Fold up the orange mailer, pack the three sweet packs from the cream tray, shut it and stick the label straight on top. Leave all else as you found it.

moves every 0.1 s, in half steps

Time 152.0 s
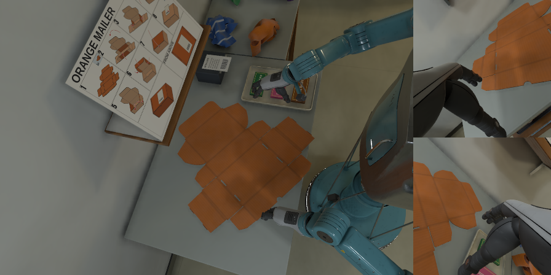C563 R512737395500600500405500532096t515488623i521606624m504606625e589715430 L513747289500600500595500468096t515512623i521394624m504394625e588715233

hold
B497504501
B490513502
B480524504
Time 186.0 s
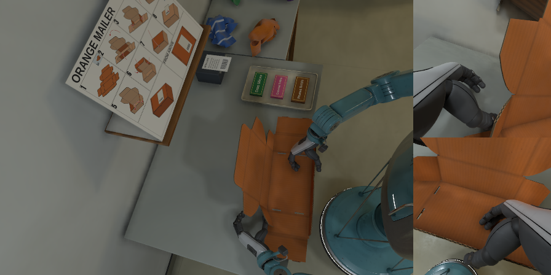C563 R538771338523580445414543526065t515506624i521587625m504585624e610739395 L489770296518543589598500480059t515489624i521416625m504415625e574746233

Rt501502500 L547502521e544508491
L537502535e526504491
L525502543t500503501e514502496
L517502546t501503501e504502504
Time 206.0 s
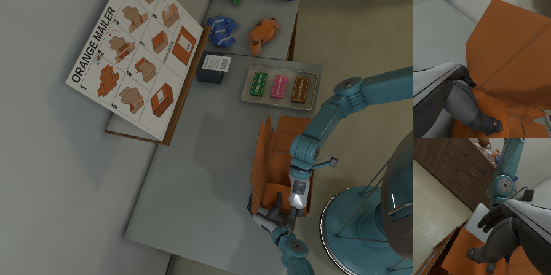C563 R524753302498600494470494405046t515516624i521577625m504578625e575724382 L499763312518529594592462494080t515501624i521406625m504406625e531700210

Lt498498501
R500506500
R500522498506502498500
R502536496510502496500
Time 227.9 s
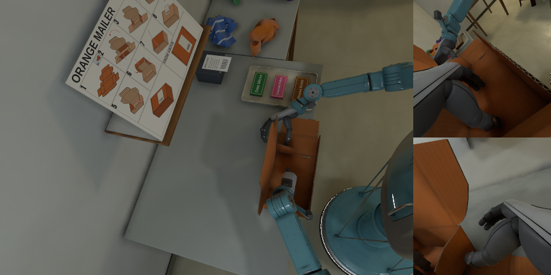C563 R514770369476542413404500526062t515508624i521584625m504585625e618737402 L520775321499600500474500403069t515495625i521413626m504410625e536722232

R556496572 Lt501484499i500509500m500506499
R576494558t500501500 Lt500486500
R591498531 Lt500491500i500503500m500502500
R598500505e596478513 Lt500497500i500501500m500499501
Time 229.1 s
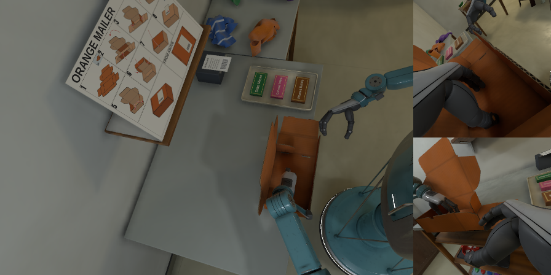C563 R569769367476543413404500527061t515509624i521584625m504585625e669723401 L520775321499600500474500403061t515489625i521414626m504412625e536722232

R498502438 Lt500505500
R482500443
R463500467
R450500491
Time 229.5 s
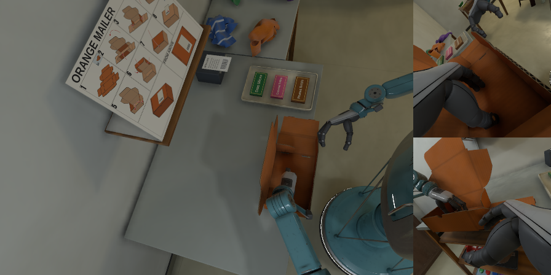C563 R564769357476542413404500526061t515509624i521584625m504585625e666725401 L520775321499600500474500403062t515490624i521414626m504412625e536722232

R444502504
R442500506
R442500500e445514521
R444500490e448512517
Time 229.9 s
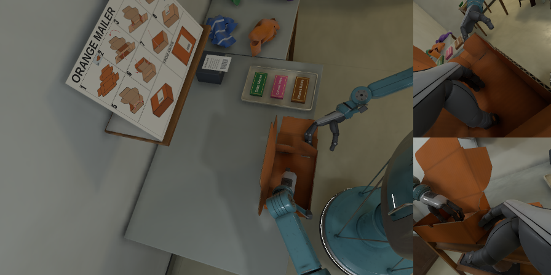C563 R552769358477542412403500526059t515509624i521582625m504584625e655729405 L520775321499600500474500403062t515490624i521414626m504412625e536722232

R453500477e454512509 Lt500505500
R465500465i500503500e462512505
R475502457i500503500
R483500458
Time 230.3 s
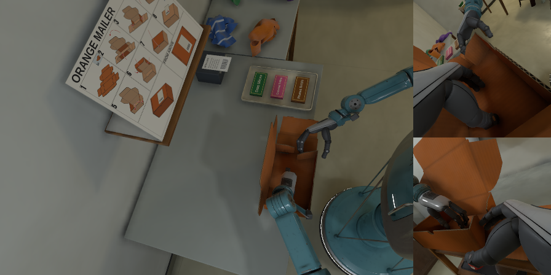C563 R545770350476542412403500526061t515509624i521585625m504584625e647732406 L520775321499600500474500403062t515490624i521414626m504412625e536722232

R491500474
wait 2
Ri501500500
hold
Ri501499500
Ri500499500
R500502498
Ri500499500
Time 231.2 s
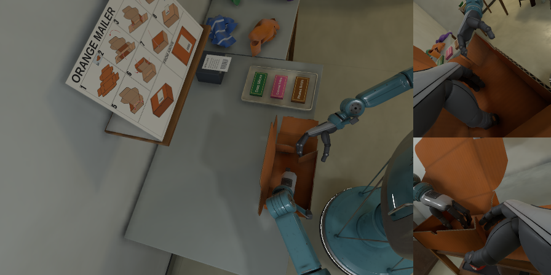C563 R544769348476542413404500526061t515509624i522585625m504584625e646733405 L520775321499600500474500403062t515490624i521414626m504412625e536722232

Ri500498500
hold
Rt500504500i500499500m500497500
R500502490t500509500i499500500m500491500
R500504482t500512500m500488500
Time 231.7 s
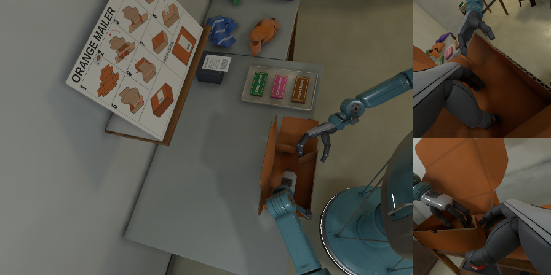C563 R545770347476542413404500526056t515513624i521585625m504581625e646733405 L520775321499600500474500403062t515490624i521414626m504412625e536722232

R501504478t500511500m500488500
R499502480t500510500m500501500
R498502482t500509500
R500500482t500501499i500496500m500498499
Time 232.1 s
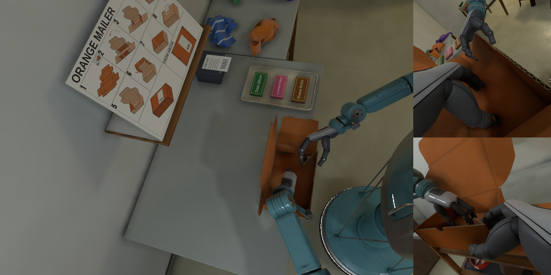C563 R545770343476542413404500526040t515525624i521585625m504576625e646735402 L520775321499600500474500403062t515490624i521414626m504412625e536722232

R502500486t501500499i500495500m500494499
R502500492t501501499i500494500m500492499
R502500496
R504500496t500502500i500497500m500495500
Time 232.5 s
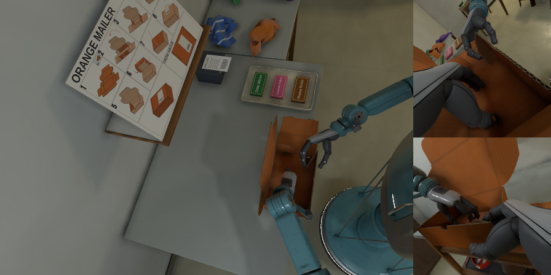C563 R545770341476542413404500526033t516527623i521579625m504571625e647736400 L520775321499600500474500403062t515490624i521414626m504412625e536722232

R506502498t500502500i500498500m500496500
R506502498t500503500i500497500m500495500
R504500498t500505499i500496499m500495499
R504500498t500506499i500495499m500495499
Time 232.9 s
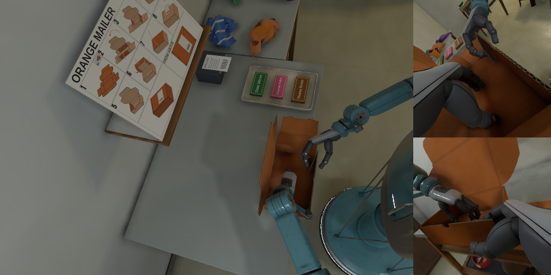C563 R547770340476542413403500526026t516530623i521576625m504567625e648736400 L520775321499600500474500403062t515490624i521414626m504412625e536722232

Rt500507499i500495500m500495499
Rt500506499i500496500m500495499
Rt500506499i500495500m500494499
Rt500506498i500495499m500493498
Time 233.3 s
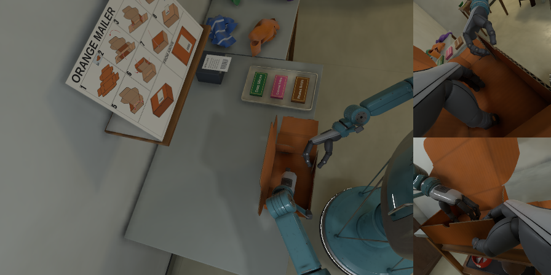C563 R547770340476542413404500526015t516537622i520570625m504564625e648736400 L520775321499600500474500403062t515490624i521414626m504412625e536722232

Rt501506498i500494499m500493498
Rt501506498i500495499m500492498
Rt500506499i500496499
Rt500501500i500499500m500496498
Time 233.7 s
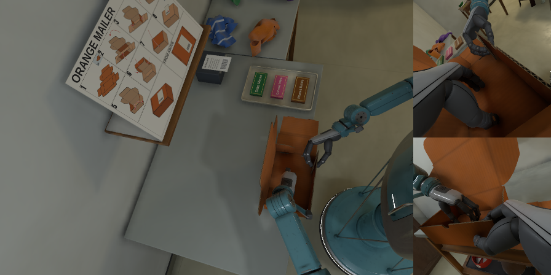C563 R547770340476542413404500526006t516542621i520564624m504562626e648736400 L520775321499600500474500403062t515490624i521414626m504412625e536722232

R502500502t499487503i500508501m500506500
Rt499474504i501515502m500515500
R502502504t499472503i501516501
R506502516m500516500
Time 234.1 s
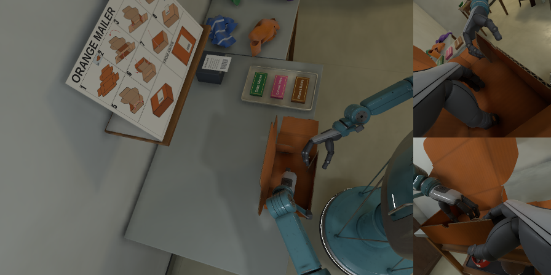C563 R547770341476542413403500526046t515517625i521579625m504577626e648735401 L520775321499600500474500403062t515490624i521414626m504412625e536722232

R511500534m501512499
R517500550m500506499
R520502561m500499500
R526500571
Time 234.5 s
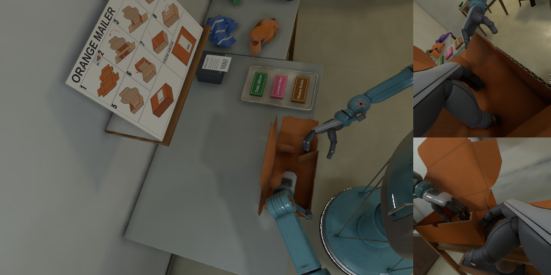C563 R551770353476543413403500526056t515512625i521582625m504584625e650729408 L520775321499600500474500403062t515490624i521414626m504412625e536722232

R532496577
R538494581504500504500m500499500
R546492579508498510500
R544496567517496520500
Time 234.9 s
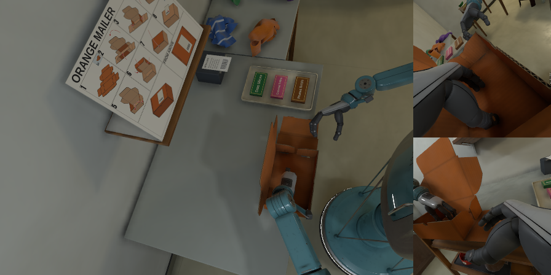C563 R560769370475545414403494525056t515512625i521582625m504582625e661725405 L520775321499600500474500403062t515490624i521414626m504412625e536722232

R535500547527494531500
R527506529533492537500
R523510521537492541500
R520510517537492541500
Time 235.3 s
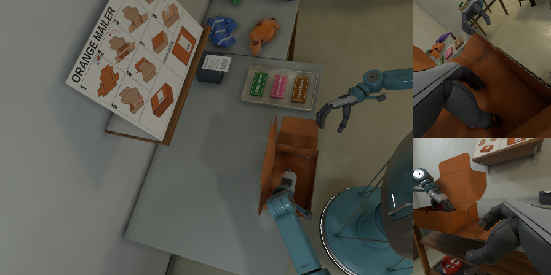C563 R566770377464556425409462515056t515512625i521582625m504582625e668729394 L520775321499600500474500403062t515490624i521414626m504412625e536722232

R518510512537492539500e505520454
R518510512535492539500e499518460
R518512512535492541500e495520462
R516514510537492541500
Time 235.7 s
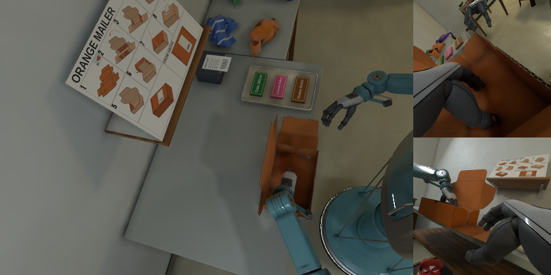C563 R569773380450561438424435497056t515512625i521582625m504582625e668733384 L520775321499600500474500403062t515490624i521414626m504412625e536722232

R516514510537492539500
R518518512537490539500
R518524512535490541500
R512540512529492533500
